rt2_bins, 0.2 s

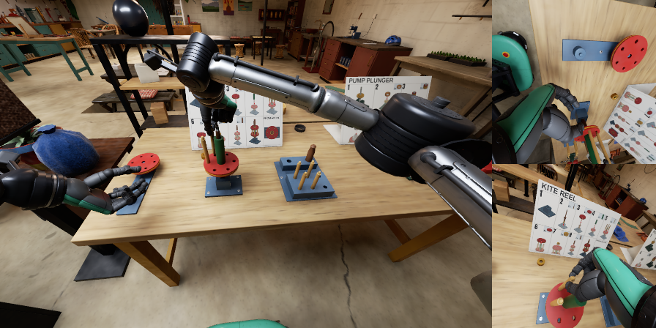R 592 50 1000, 8 19 -98, 92 -39 0, 1, tips 16 34 124, 17 57 126, 7 45 63, -10 43 56, -22 42 51. L 478 239 932, 67 -73 -13, 9 -10 99, 32, tips 15 -24 124, 24 -70 126, 6 -71 125, -10 -40 66, -22 -39 59. Base. Head -5 32. Camera 170 -8 1248, 73 -7 -68, -9 -100 2

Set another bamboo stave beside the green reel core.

0 128 128 127 128 128 128 255 128 128 128 128 128 128 128 128 128 128 128 128 128 128 128 128 128 128 128 128 128 171 128 128 128 128 128 128 128 128 128 128 128 128 128 128 128 128 128 128 128 128
